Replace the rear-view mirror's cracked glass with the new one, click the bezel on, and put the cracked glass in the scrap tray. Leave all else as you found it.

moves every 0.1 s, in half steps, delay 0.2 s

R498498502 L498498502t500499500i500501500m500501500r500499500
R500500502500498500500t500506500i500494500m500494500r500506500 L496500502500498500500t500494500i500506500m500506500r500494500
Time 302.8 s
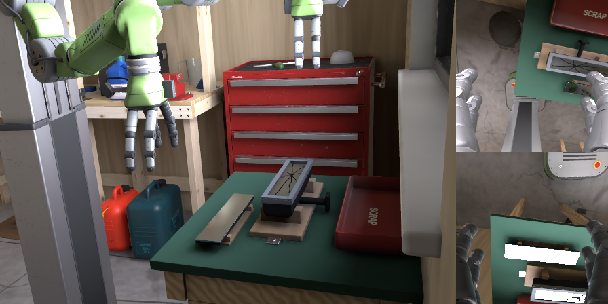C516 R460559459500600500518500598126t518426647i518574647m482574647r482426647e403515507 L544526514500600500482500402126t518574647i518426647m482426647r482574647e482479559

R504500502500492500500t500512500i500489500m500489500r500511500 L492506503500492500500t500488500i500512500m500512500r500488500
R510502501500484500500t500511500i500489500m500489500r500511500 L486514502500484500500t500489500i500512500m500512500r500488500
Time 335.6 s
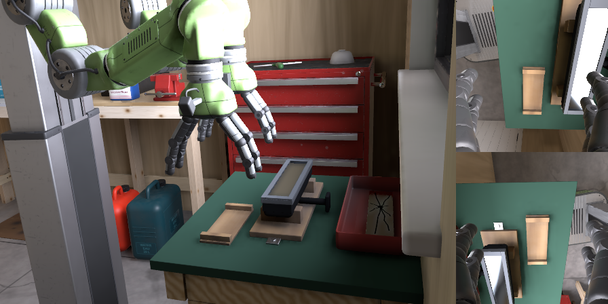C516 R489561438500600500405500532126t518426646i518574647m482574647r482426646e426520476 L500559484500600500594500467126t518574646i518426647m482426647r482574647e461518546

hold
hold
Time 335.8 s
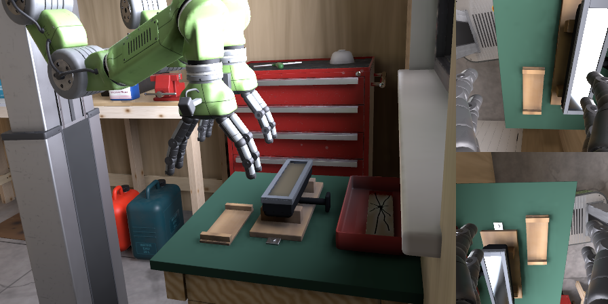C516 R489561438500600500405500532126t518426646i518574647m482574647r482426646e426520476 L500559484500600500594500467126t518574646i518426647m482426647r482574647e461518546

hold
hold
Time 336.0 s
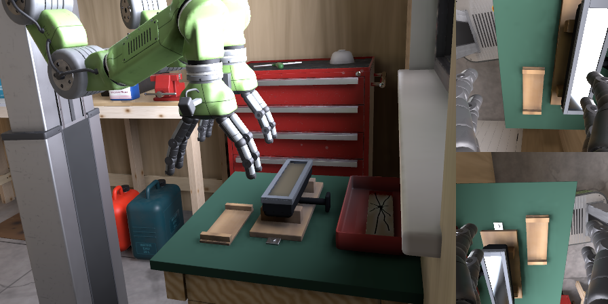C516 R489561438500600500405500532126t518426646i518574647m482574647r482426646e426520476 L500559484500600500594500467126t518574646i518426647m482426647r482574647e461518546

hold
hold
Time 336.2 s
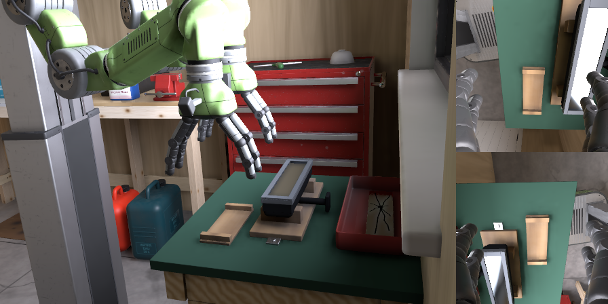C516 R489561438500600500405500532126t518426646i518574647m482574647r482426646e426520476 L500559484500600500594500467126t518574646i518426647m482426647r482574647e461518546

hold
hold
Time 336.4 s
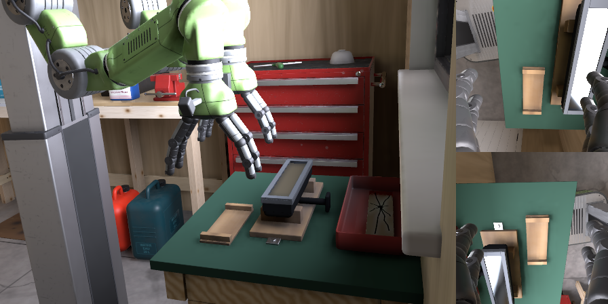C516 R489561438500600500405500532126t518426646i518574647m482574647r482426646e426520476 L500559484500600500594500467126t518574646i518426647m482426647r482574647e461518546

done
